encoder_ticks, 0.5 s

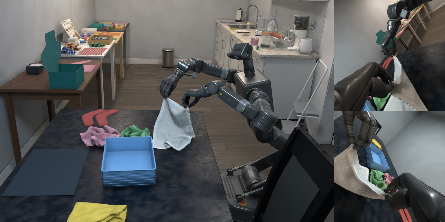R joints 117 17 -84 88 75 -50 19, 604 102 969, 32 15 -94, 50 81 30, 1, tips 15 42 123, 21 58 125, 4 57 125, -12 52 122, -27 54 109. L joints 114 83 -75 122 102 -53 0, 483 263 972, 30 -19 -94, -70 62 -35, 0, tips 17 -43 123, 21 -59 126, 4 -55 125, -12 -51 122, -27 -53 110. Torso joints 133. Base. Camera 651 2011 1632, -2 -93 -37, -100 2 2
3379,2240,1090,3044,2906,1476,2269,1,15,42,123,21,58,125,4,57,125,-12,52,122,-27,54,109,3350,2996,1191,3437,3203,1447,2044,0,17,-43,123,21,-59,126,4,-55,125,-12,-51,122,-27,-53,110,133,0,0,2048

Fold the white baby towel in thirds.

3434,2336,1117,3123,2811,1453,2386,0,16,46,122,21,52,124,4,54,124,-12,52,122,-27,54,109,3440,2863,1180,3354,3151,1459,2032,0,16,-48,121,20,-52,124,4,-54,124,-12,-51,122,-27,-53,110,133,0,0,2048
